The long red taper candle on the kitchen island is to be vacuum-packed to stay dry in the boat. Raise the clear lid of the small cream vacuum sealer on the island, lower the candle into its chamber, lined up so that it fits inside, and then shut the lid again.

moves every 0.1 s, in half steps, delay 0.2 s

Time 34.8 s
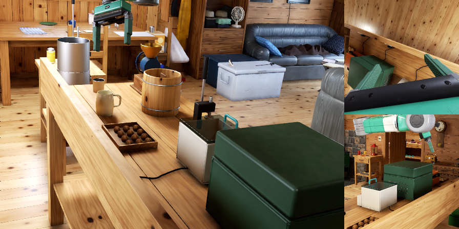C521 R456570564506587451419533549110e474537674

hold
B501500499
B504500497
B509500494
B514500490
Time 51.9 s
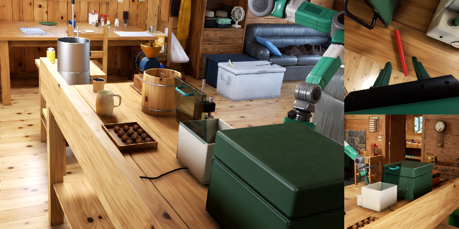C521 R621666606484595472414500550051e672555674

hold
hold
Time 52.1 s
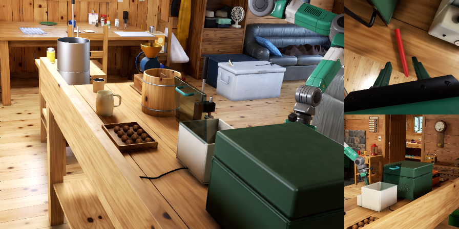C521 R621668606484595472414500550051e672557675

R498514496
R494530492
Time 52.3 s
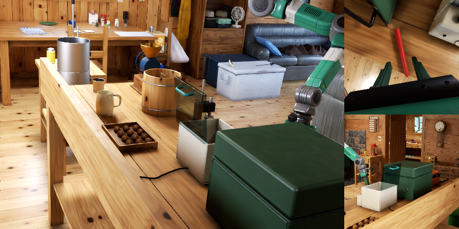C521 R621668606484595472413500550051e672558675

R489554485e480554494
R488572479e471578498
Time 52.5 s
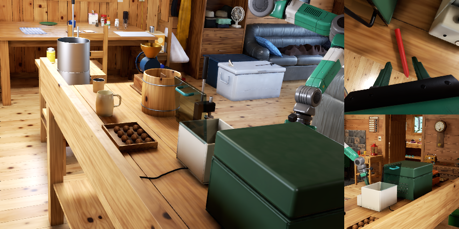C521 R621669606484595472413500550051e671558675

R487574482e467572495
R490562483e466550489
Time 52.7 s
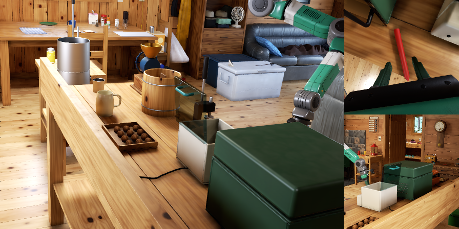C521 R620674604484595472413500550051e669563674

R492544488e475532489
R494528492e484520494
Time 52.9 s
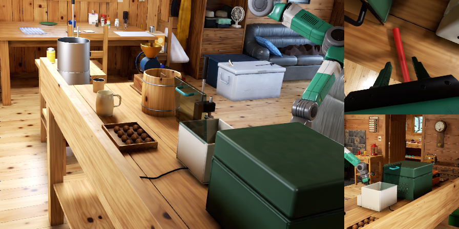C521 R619682602484595473413500550051e666571674

R497516495e490512498
R500508496e495504498
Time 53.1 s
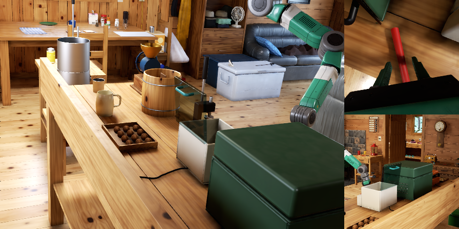C521 R618687601484595472413500550051e663575672

hold
hold
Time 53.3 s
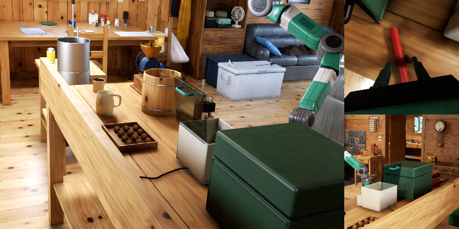C521 R617689600484595472414500550051e661576672

R500500500
R500500500500500500460
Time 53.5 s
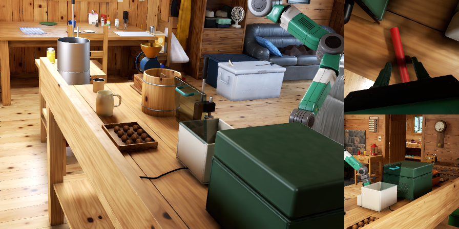C521 R618689600484595472413500550051e661576672

R500500500500500500460
R500500500500500500460
